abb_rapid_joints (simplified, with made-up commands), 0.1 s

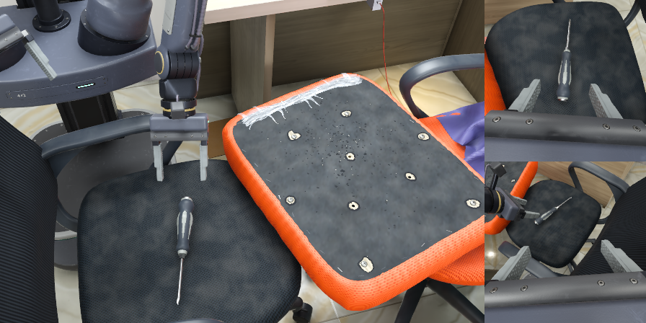R joints -84 10 -52 141 120 -4 50, 349 -22 871, 53 41 -74, 61 -79 0, 110. L joints 14 39 -2 130 -3 -25 148, 445 228 675, 56 -13 -82, -23 -97 0, 76. Torso joints 375. Camera 1095 192 1470, -63 16 -76, 24 97 0
T_ROB_R: MoveAbsJ [-84.2,10.0,-52.2,140.6,119.5,-3.7,50.3], v10, fine, tool0;
T_ROB_R: g_MoveTo 110.0;
T_ROB_L: MoveAbsJ [14.3,39.1,-2.2,130.4,-3.1,-25.1,148.2], v10, fine, tool0;
T_ROB_L: g_MoveTo 75.9;
Set_torso [374.6];

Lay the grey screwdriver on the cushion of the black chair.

T_ROB_R: MoveAbsJ [-84.1,10.0,-52.1,140.6,119.6,-3.8,50.2], v10, fine, tool0;
T_ROB_L: MoveAbsJ [14.5,29.6,0.2,133.8,-3.2,-21.8,148.9], v400, fine, tool0;
T_ROB_L: g_MoveTo 109.9;
